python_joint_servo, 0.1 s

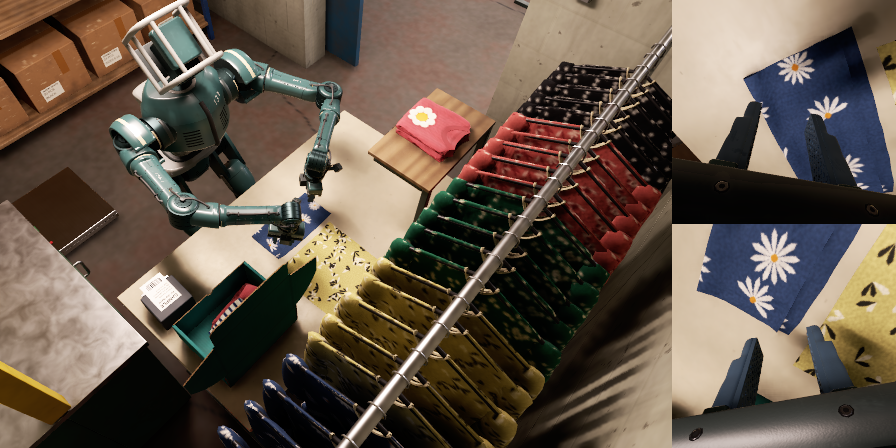R joints 92 13 -102 63 107 -90 -80, 516 -67 92, -23 -1 -97, 76 63 -19, 40. L joints 80 33 -83 93 91 -98 111, 449 136 92, -18 0 -98, 76 -64 -14, 40. Torso joints 355. Base. Camera 1166 -603 1501, -34 42 -84, 75 66 3
right.servo_j([1.611, 0.220, -1.775, 1.100, 1.863, -1.575, -1.398])
right.gripper.move(0.040)
left.servo_j([1.400, 0.584, -1.443, 1.628, 1.588, -1.707, 1.929])
left.gripper.move(0.040)
torso.move(0.355)
base.move(0.000, 0.000, 0.000)

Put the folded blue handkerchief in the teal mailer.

right.servo_j([1.604, 0.217, -1.757, 1.114, 1.833, -1.552, -1.512])
right.gripper.move(0.044)
left.servo_j([1.394, 0.604, -1.443, 1.720, 1.553, -1.684, 1.871])
left.gripper.move(0.044)
